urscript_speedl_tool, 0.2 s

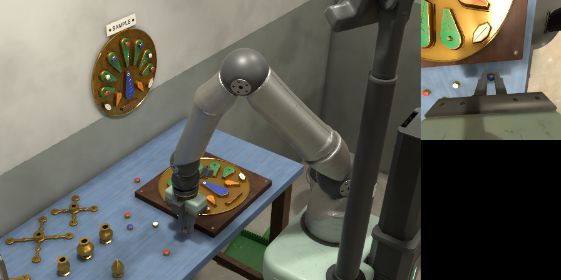R -64 1094 1213, 0 100 0, 80 0 -61, 16. Camera 1124, 0 55 83, 100 0 0

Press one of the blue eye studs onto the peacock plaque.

speedl(in_tool([0.117, -0.074, -0.123, 0.00, 0.00, 0.00]), a=5)
rq_move(255)
